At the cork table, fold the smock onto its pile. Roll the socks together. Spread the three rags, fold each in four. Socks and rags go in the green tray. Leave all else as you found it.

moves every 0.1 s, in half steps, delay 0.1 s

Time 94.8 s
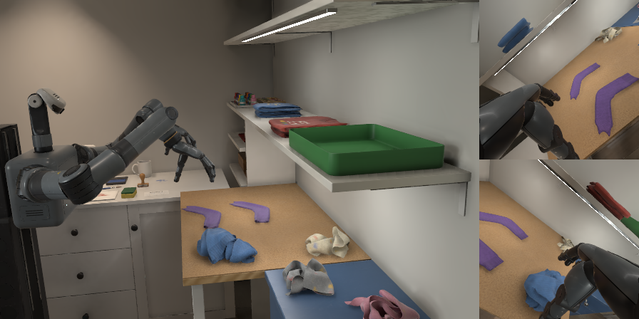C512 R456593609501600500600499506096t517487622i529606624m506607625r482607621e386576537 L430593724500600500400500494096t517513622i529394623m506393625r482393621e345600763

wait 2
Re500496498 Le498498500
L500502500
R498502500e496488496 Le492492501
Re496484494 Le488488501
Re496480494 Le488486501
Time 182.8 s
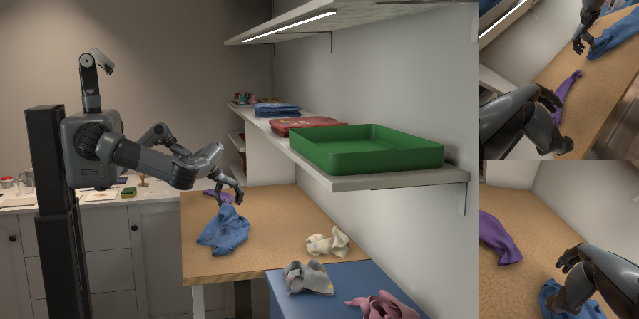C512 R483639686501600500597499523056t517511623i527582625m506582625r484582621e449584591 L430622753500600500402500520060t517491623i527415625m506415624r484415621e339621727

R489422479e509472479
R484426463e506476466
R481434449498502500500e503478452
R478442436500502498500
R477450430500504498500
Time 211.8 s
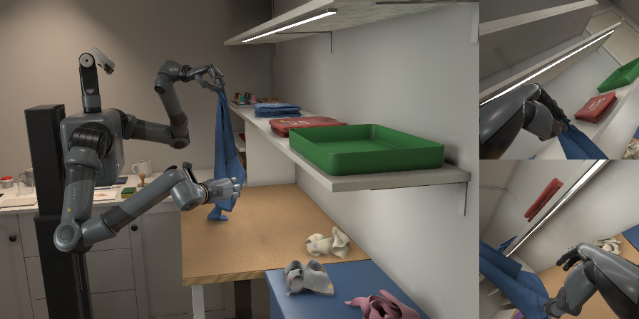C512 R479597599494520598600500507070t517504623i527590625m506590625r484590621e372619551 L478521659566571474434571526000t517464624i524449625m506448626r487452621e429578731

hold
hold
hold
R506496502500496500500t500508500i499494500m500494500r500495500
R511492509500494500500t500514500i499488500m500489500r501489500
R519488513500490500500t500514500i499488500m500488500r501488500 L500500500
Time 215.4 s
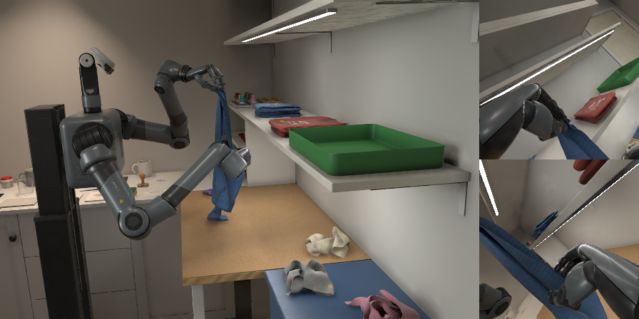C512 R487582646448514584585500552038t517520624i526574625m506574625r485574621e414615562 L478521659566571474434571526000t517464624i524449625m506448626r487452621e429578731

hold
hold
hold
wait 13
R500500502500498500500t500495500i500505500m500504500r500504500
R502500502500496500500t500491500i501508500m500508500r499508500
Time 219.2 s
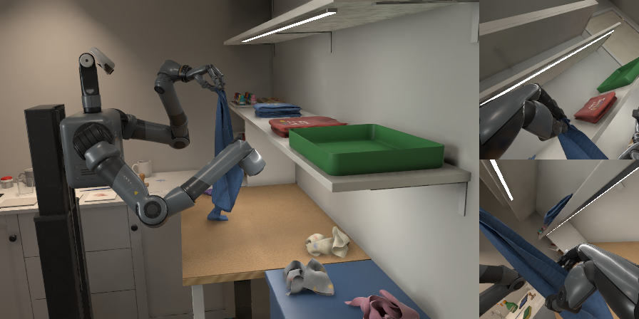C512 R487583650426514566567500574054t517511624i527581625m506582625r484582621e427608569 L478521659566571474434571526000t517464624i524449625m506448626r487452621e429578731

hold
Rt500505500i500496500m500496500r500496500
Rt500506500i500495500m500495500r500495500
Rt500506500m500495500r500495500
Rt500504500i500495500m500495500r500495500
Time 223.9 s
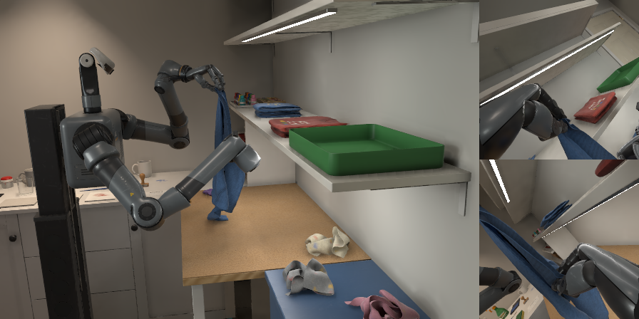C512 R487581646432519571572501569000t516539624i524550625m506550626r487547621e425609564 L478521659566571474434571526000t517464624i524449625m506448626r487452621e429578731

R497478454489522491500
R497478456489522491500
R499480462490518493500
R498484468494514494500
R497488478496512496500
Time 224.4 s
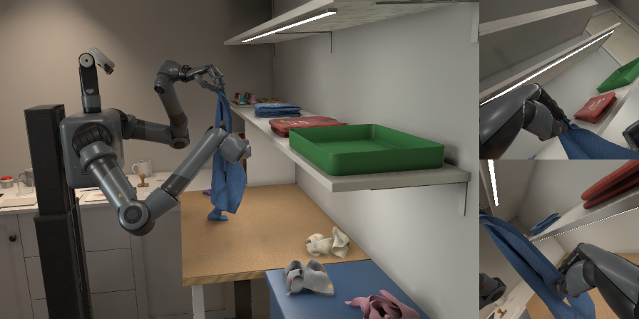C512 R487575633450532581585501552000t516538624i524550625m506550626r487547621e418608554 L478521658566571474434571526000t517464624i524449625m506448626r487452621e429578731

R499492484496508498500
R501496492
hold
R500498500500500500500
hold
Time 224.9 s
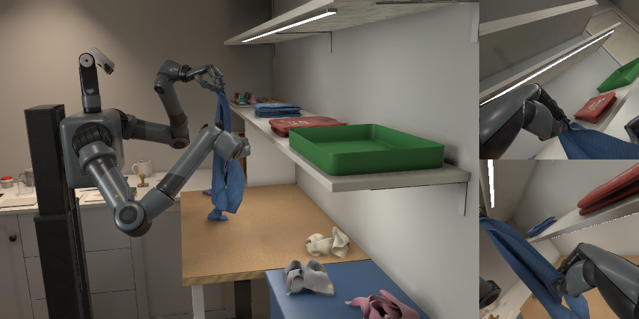C512 R487574631455534582588500548000t516538624i524550625m506550626r487547621e416607551 L478521659566571474434571526000t517464624i524449625m506448626r487452621e429578731

hold
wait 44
R498494496496504496500 L498496500
R495486492494506494500 L498494502
R493478483491510491500 L498492502498498498500
R491472479487512489500 L496490504
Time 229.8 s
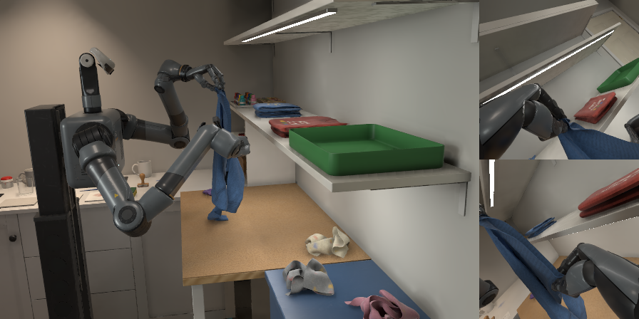C512 R487573630457536583588499547000t516538624i524550625m506550626r487547621e415606550 L478521659566571474434571526000t517464624i524449625m506448626r487452621e429577731

R490466475485516487500 L496486504500498496500
R488458471483518485500 L496484506498498496500
R486454471481520483500 L496484506498498496500
R486454471481520481500 L494484504498496496500
R488454473483518481500 L494484504498496496500
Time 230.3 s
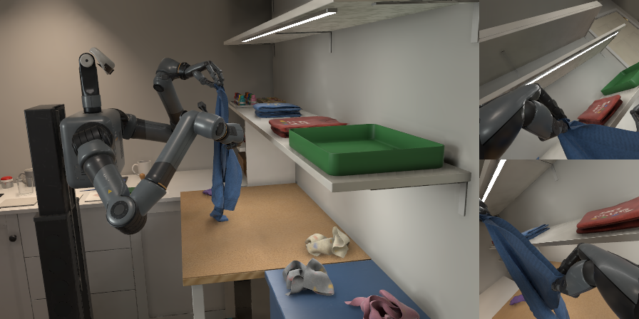C512 R484563623477554581594493532000t516539624i524550625m506550626r487547621e413600542 L477517660568568474436573524000t517464624i524449625m506448626r487452621e430576731

R488452473483518481500 L496482504498496496500
R490450475483520481500 L496482506498496494500
R490450477483520481500 L496484506
R489448479483520481500 L496484506498496496500
R489446479485520479500 L496482506498496494500
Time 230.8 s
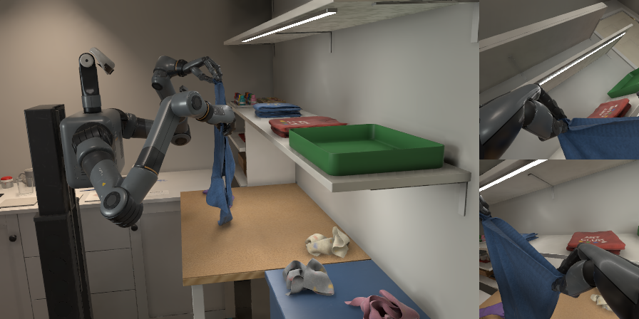C512 R482550615502569573596479517000t516539624i524550625m506550626r487547621e413592535 L476512661572565476438576520000t516464624i524449625m506448626r487452621e431574731

R491446481485518479500 L494482504498496494500t505466484
R493446483485518479500 L494482504498496494500
R493444485486518477500 L496482504498496494500
R493446487486516477500 L496482506498494494500
R493444487486514475500 L494482506498494494500
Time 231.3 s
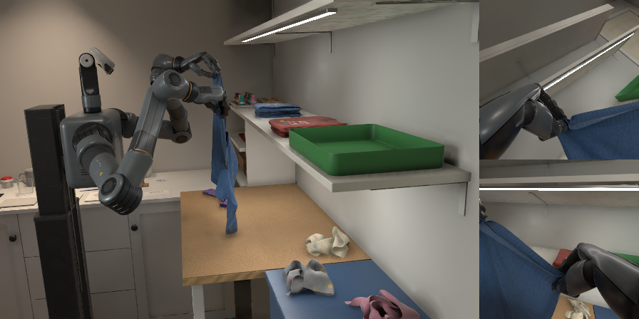C512 R481535610530575560592461504000t516539624i524550625m506550626r487547621e414581530 L475507662576560478442580517000t516464624i524449625m506448626r487452621e432571731

R493444489486512473500 L494482504500496494500
R495446490486508473500 L496484504500496494500
R495448490486506471500 L496484504498494494500
R497448492488504471500 L496484504498494494500
R495448492486504471500 L496484504498494494500
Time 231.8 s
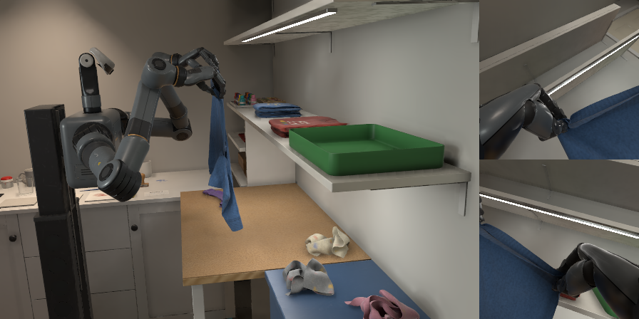C512 R480520606554571545579439502000t516539624i524550625m506550626r487547621e415571528 L474503663581556481446583513000t516464624i524449625m506448626r487452621e432568731

R495448492486502471500 L496486504498496494500
R496450494488500471500 L496486504499496492500
R496450496488500469500 L496486504499494492500
R496452496488500469500 L496486504500494494500
R498458496490500475500 L496488504500496496500
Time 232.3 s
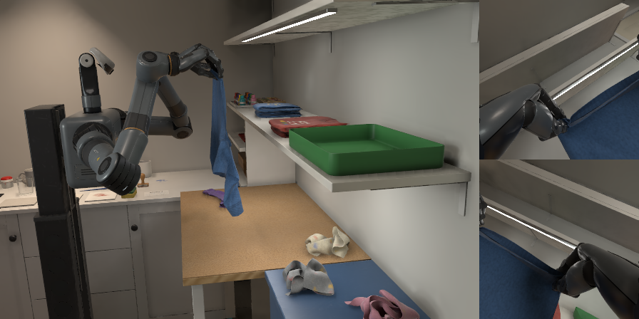C512 R479505604573559536560420510000t516539624i524550625m506550626r487547621e415567527 L473499664585550484451587509000t516464624i524449625m506448626r487452621e433566731

R498466498491498479500 L496490502498496496500
R498474498493498483500i498481491 L498492502498496496500
R500482498495500488500 L498494502
R500490500
R500496500
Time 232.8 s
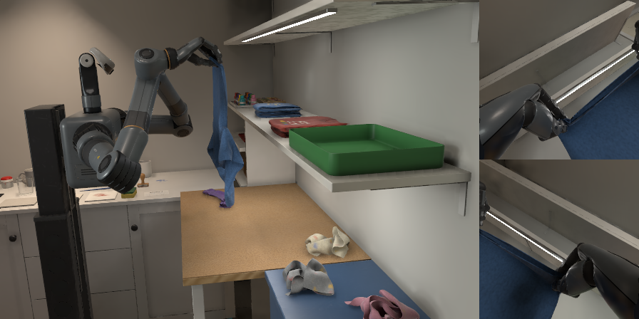C512 R479497603582547532544412517000t515539624i524550625m506550626r487547621e416566527 L472496665587547487453588507000t516464624i524449625m506448626r487452621e433564730

hold
hold
hold
hold
hold
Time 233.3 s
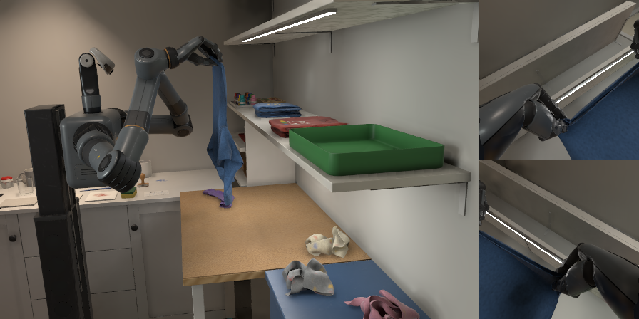C512 R479496603583547531544412517000t515539624i524550625m506550626r487547621e416565527 L472496665587547487453588507000t516464624i524449625m506448626r487452621e433564730

R498500500
hold
hold
hold
hold
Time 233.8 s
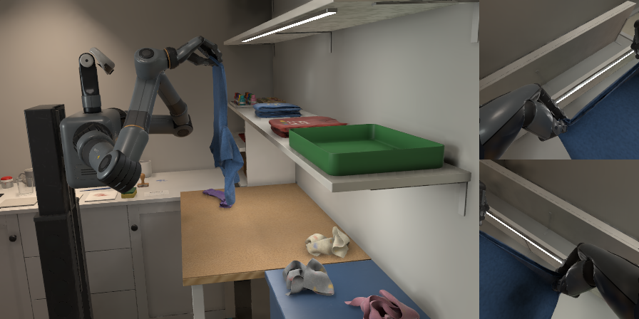C512 R479496603583547531544412517000t515539624i524550625m506550626r487547621e416565527 L472496665587547487453588507000t516464624i524449625m506448626r487452621e433564730

hold
hold
hold
hold
hold
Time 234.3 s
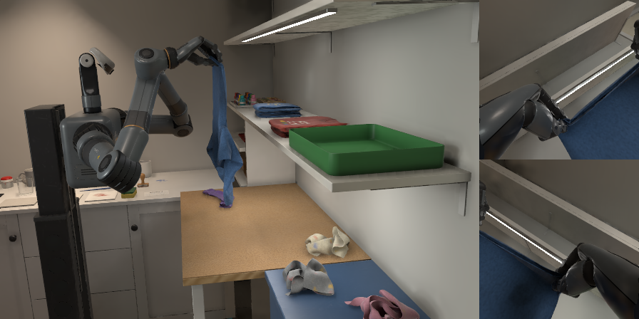C512 R479496603583547531544412517000t515539624i524550625m506550626r487547621e416565527 L472496665587547487453588507000t516464624i524449625m506448626r487452621e433564730

hold
hold
hold
B493500500
B481500500
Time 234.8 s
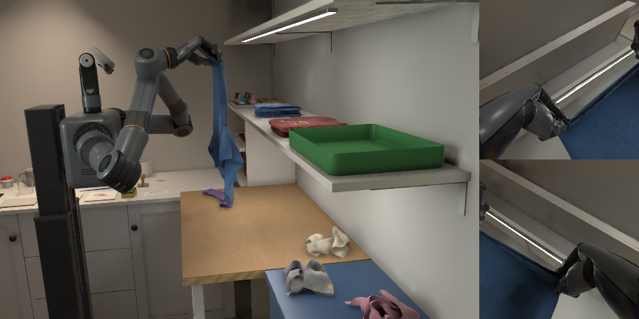C512 R479496603583547531544412517000t515538624i524550625m506550626r487547621e416565527 L472496665587547487453588507000t516464624i524449625m506448626r487452621e433564730

B467500499
B455500497
B447500497
B443500498
B441500498
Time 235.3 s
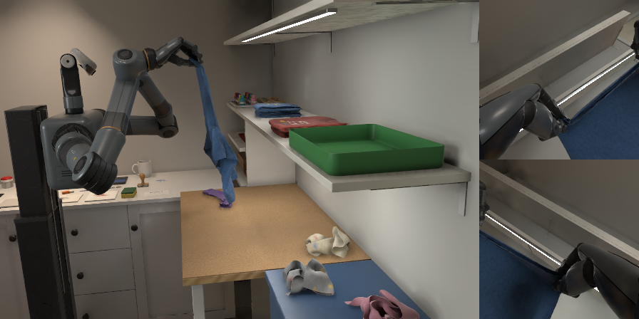C512 R460496601582547532544412517000t515538624i524550625m506550626r487547621e397565525 L453496663587547487453588507000t516464624i524449625m506448626r487452621e414564728

B445500498
B453500499
B463500500
B476500500
B490500500
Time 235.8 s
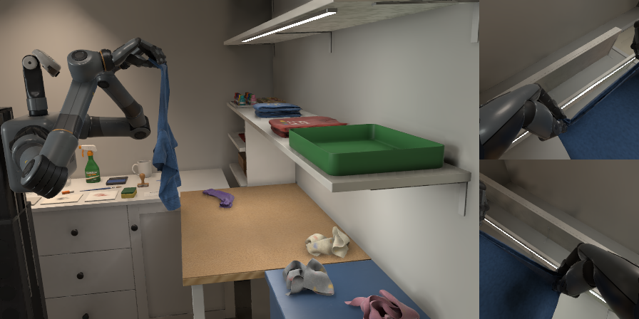C512 R431496597583547531543411517000t515538624i524550625m506550626r487547621e369565521 L424495659587547486454588507000t516464624i524449625m506448626r487452621e387564724

hold
hold
hold
hold
hold
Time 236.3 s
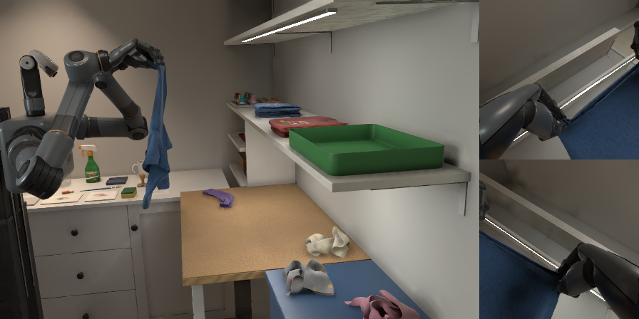C512 R431497597583547531544412517000t515538624i524550625m506550626r487547621e366565520 L424496658587547486453588507000t516464624i524449625m506448626r487452621e385564724

hold
hold
hold
hold
hold
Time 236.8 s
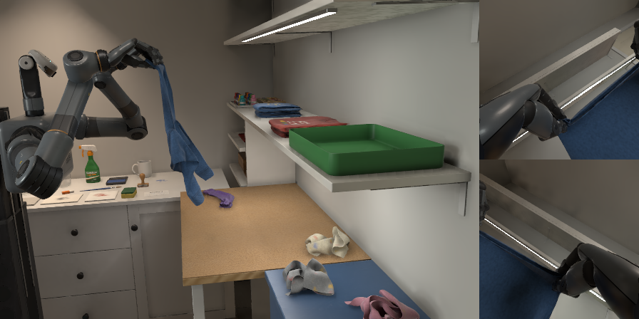C512 R431496597583547531544412517000t515538624i524550625m506550626r487547621e367565520 L424496658587547486453588507000t516464624i524449625m506448626r487452621e384564724

hold
hold
hold
hold
hold
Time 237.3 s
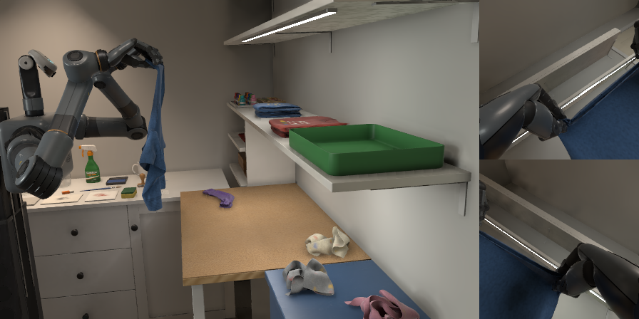C512 R430496597583547531544412517000t515538624i524549625m506550626r487547621e367565521 L423496658587547486453588507000t516464624i524449625m506448626r487452621e384564724

hold
hold
hold
R500500500
hold
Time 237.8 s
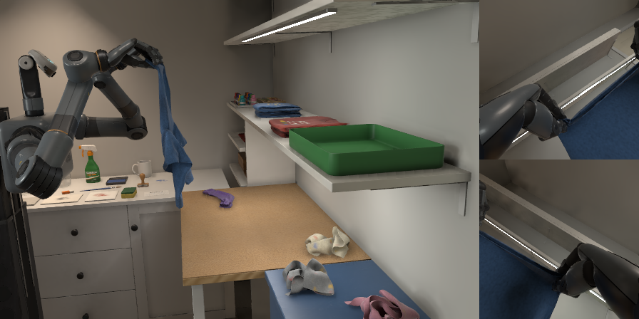C512 R430496597583547531544412517000t515538624i524549625m506550626r487547621e367565520 L423496658587547486453588507000t516464624i524449625m506448626r487452621e384564724

hold
hold
hold
hold
hold
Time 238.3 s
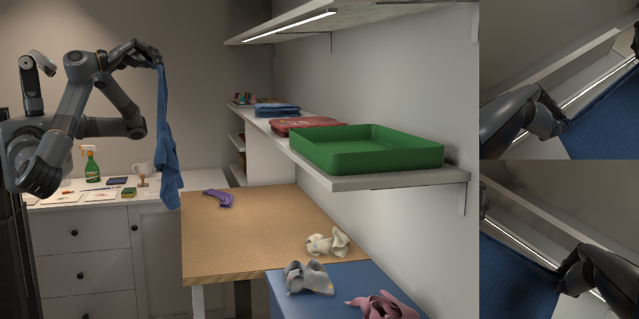C512 R430496597583547531544412517000t515538625i524549625m506550626r487547621e367565520 L423496658587547486453588507000t516464624i524449625m506448626r487452621e384564724

hold
hold
hold
hold
hold
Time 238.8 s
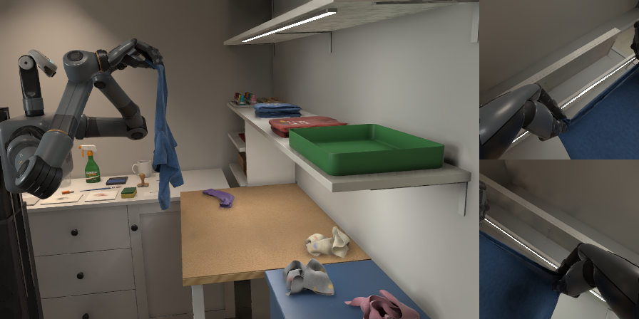C512 R430496597583547531544412517000t515538625i524549625m506550626r487547621e367565520 L423496658587547486453588507000t516464624i524449625m506448626r487452621e384564724

hold
hold
hold
hold
hold
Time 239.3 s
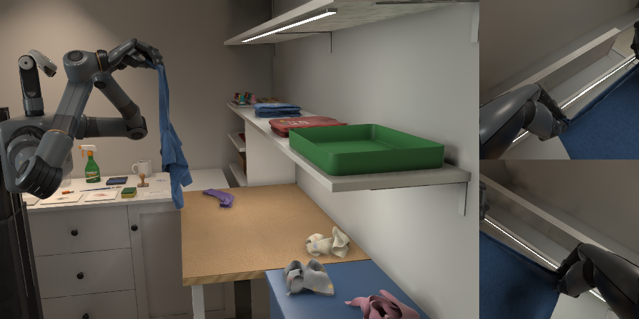C512 R430496597583547531544412517000t515538625i524549625m506550626r487547621e367565520 L423496658587547486453588507000t516464624i524449625m506448626r487452621e384564724

hold
hold
hold
hold
hold
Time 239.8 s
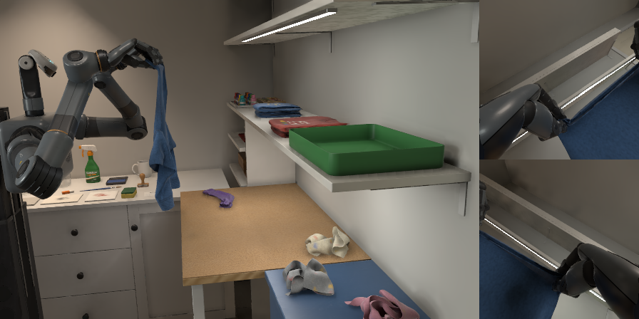C512 R430496597583547531544412517000t515538625i524549625m506550626r487547621e367565520 L423496658587547486453588507000t516464624i524449625m506448626r487452621e384564724

hold
hold
hold
hold
hold
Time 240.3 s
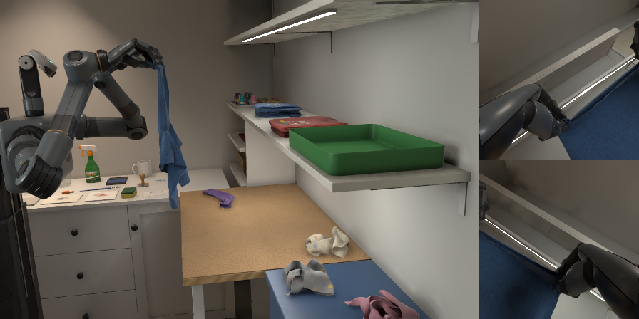C512 R430496597583547531544412517000t515538625i524549625m506550626r487547621e367565520 L423496658587547486453588507000t516464624i524449625m506448626r487452621e384564724

hold
hold
hold
hold
hold
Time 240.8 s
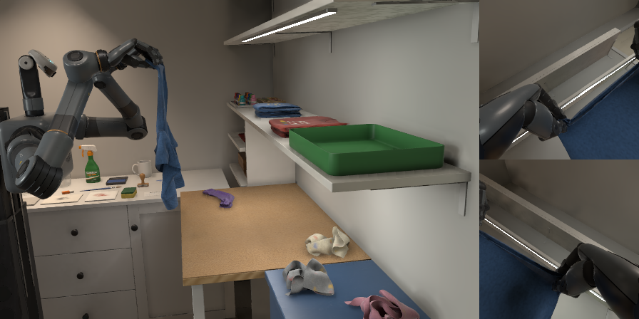C512 R430496597583547531544412517000t515538625i524549625m506550626r487547621e367565520 L423496658587547486453588507000t516464624i524449625m506448626r487452621e384564724

hold
hold
hold
hold
hold
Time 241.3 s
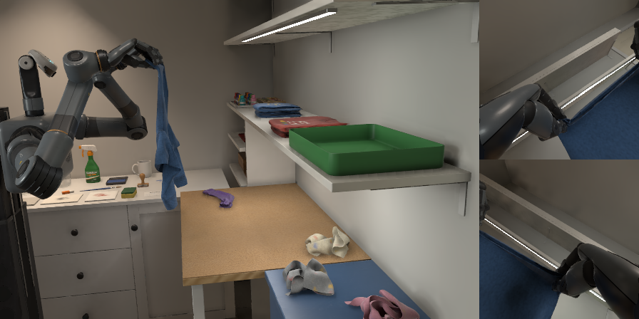C512 R430496597583547531544412517000t515538625i524549625m506550626r487547621e367565520 L423496658587547486453588507000t516464624i524449625m506448626r487452621e384564724

B498500500
B488500500
B474500500
B466500499
Rt506535483 B470500499
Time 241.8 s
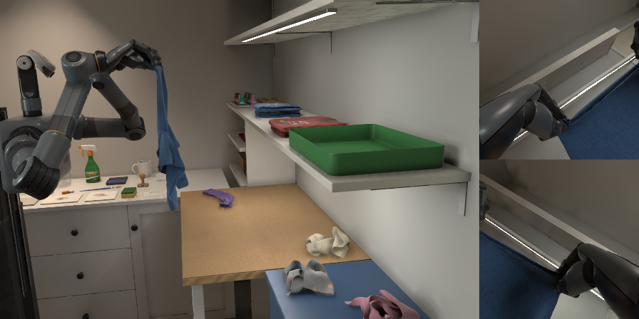C512 R427497597582548531544412517000t515538625i524549625m506550626r487547621e361565520 L420497658587548486453588507000t516464624i524449625m506448626r487452621e379564723

B482500499
hold
hold
hold
hold
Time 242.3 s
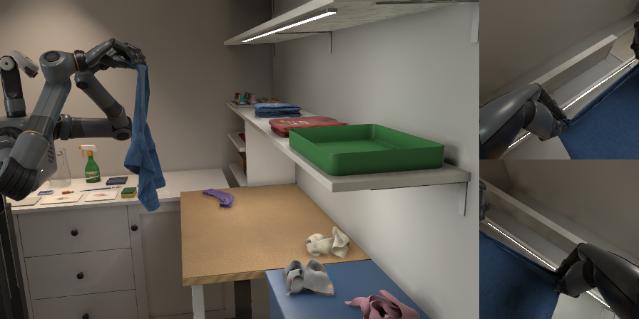C512 R416496595583547531544412517000t515538625i524549625m506550626r487547621e352565519 L409496656587547486453588507000t516464624i524449625m506448626r487452621e371564722

hold
hold
hold
hold
hold
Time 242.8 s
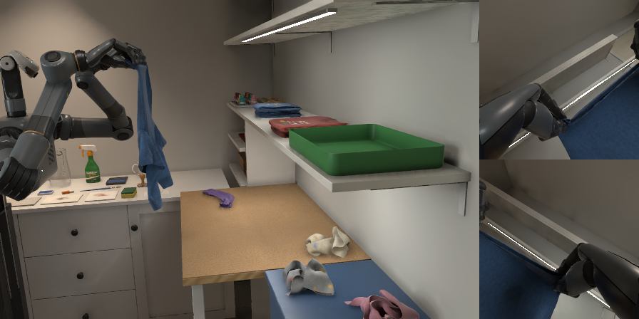C512 R416496595583547531543412517000t515538625i524549625m506550626r487547621e353565519 L409496657587547486454588507000t516464624i524449625m506448626r487452621e371564722

hold
R494504506 L494504506
R497514512500498500500 L497514512500502500500
R505524518500494502500 L503524518500504500500
R506530522500494502500 L506532524500504502500
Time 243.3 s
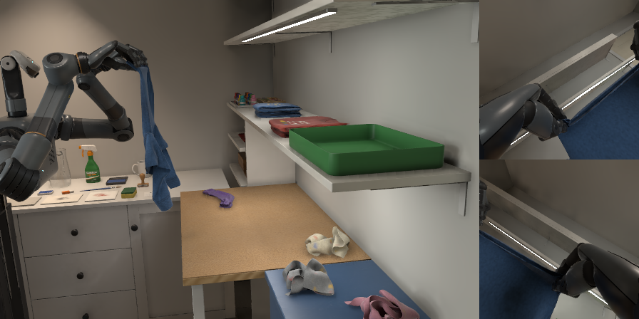C512 R416498596582547532544412517000t515538625i524549625m506550626r487547621e353566519 L409497658587547486453588507000t516464624i524449625m506448626r487452621e370566723

R506532522500494502500 L506534524502504502500
R505532518500494502500e477500488 L504532524502504502500
R503532516e419444454 L502534524500504502500
R504538522498494502500e393408449 L504542524502506504500
R504548530498490504500e414416470 L504548528502506504500
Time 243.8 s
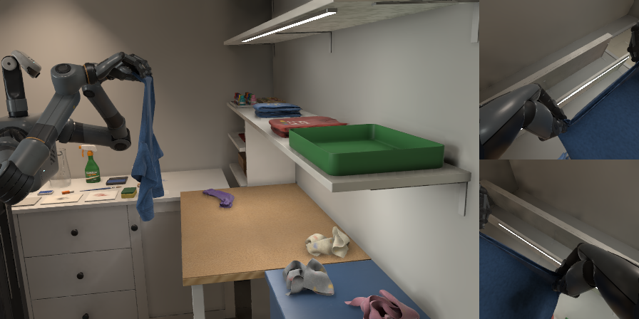C512 R419507602580549536544413519000t515538625i524549625m506550626r487547621e345564515 L411507664585549482452587509000t516464624i524449625m506448626r487452621e363578729

R508554533498492506500e453446489 L508552531502504506500
R514556531498494506500e476462496 L512556531502504506500e464562498
R516556525498494506500e486472499 L514558525502504506500e483596429
R513556519495494508500 L513556519501504508500e493608369
R511556513495496508500 L511558513503502508500e485590363
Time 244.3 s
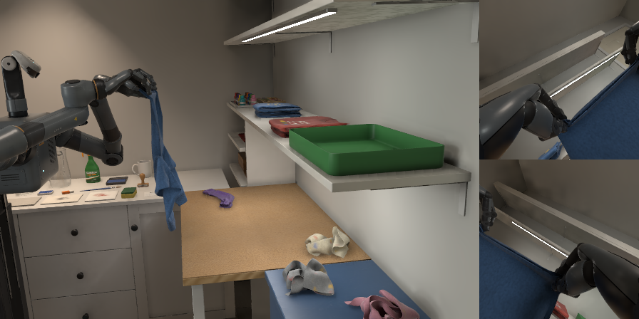C512 R421521611575553539547415525000t515538625i524549625m506550626r487547621e332549511 L413521671582553479449585513000t516464624i524449625m506448626r487452621e354597726

R511556511497498508500 L511560511503500508500e473566392
R513558513497498508500 L511560513503498510500e468546438
R515558515495500510500 L513558515503498510500
R515558513493500510500 L515558513505498512500e464524528
R515558509493500512500e510478507 L513560509505500514500e465516542
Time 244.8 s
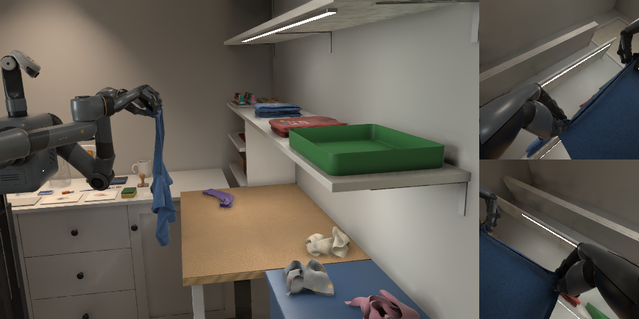C512 R424536614570559539552420529000t515538624i524549625m506550626r487547621e333546512 L416536674578559479443580515000t516464624i524449625m506448626r487452621e347614702

R518558507493500514500e518490505 L514558507503500514500e466516526
R518558505493500512500e526510504 L516558505503500514500e471516512
R518558505493500512500 L518556503505500514500e476516506
R518558507493500514500 L518556505505500512500e476514504
R520558507491500513500 L518558507503500512500
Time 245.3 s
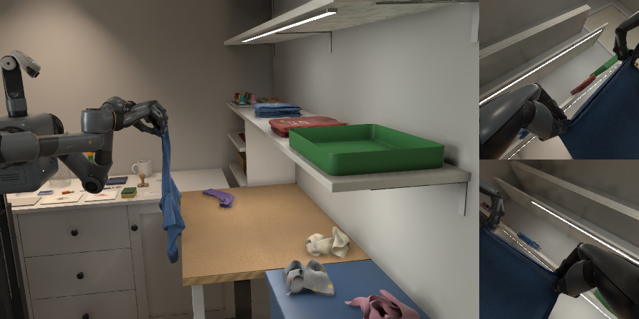C512 R428554616563570535561428534000t515538624i524549625m506551626r487547621e339546513 L421554677569570482432571518000t516464624i524449625m506449626r487452621e338618708

R520558507491500511500 L518558505503500514500
R522556505493500510500 L520556505503500512500
R522556503495500510500 L522556503503500510500
R524556504495502512500 L524556504503498510500
R526556504495502510500 L524556504503496510500
